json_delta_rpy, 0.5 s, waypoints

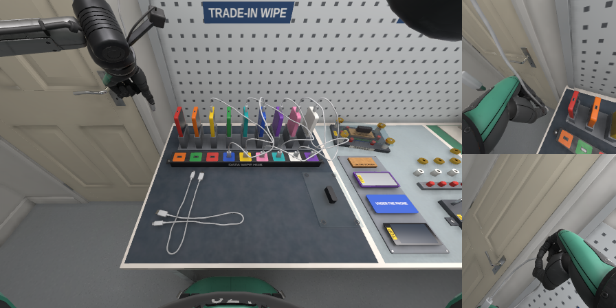R 544 259 522, 42 37 -83, 63 54 56, 0, tips 17 39 107, 19 52 108, 7 44 64, -10 42 57, -22 41 52. L 544 229 247, 23 -15 -96, -65 -76 -4, 0, tips 16 -38 125, 17 -50 125, 6 -44 67, -10 -41 60, -21 -40 55. Base. Head 0 43. Camera 117 -1 490, 67 0 -74, 0 -100 0

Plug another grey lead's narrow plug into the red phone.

{"right": {"position": {"x": 18.8, "y": 17.3, "z": -48.1}, "rotation": {"roll": -3.3, "pitch": 3.9, "yaw": 0.0}, "thumb": {"thumb_x": 0.8, "thumb_y": 4.5, "thumb_z": -2.5}, "index": {"index_x": 0.9, "index_y": -4.5, "index_z": -2.5}, "middle": {"middle_x": 0.0, "middle_y": 0.0, "middle_z": -0.1}, "ring": {"ring_x": -0.2, "ring_y": -0.2, "ring_z": 0.2}, "little": {"little_x": 0.7, "little_y": -0.9, "little_z": 0.7}}, "left": {"position": {"x": 18.7, "y": -9.2, "z": -1.2}, "rotation": {"roll": -1.2, "pitch": 0.6, "yaw": 11.7}, "thumb": {"thumb_x": -0.3, "thumb_y": -9.8, "thumb_z": -2.9}, "index": {"index_x": 1.0, "index_y": 7.7, "index_z": -2.9}, "middle": {"middle_x": 0.0, "middle_y": 0.0, "middle_z": -0.1}, "ring": {"ring_x": -0.1, "ring_y": -0.4, "ring_z": -0.4}, "little": {"little_x": 0.3, "little_y": 0.0, "little_z": -0.1}}}
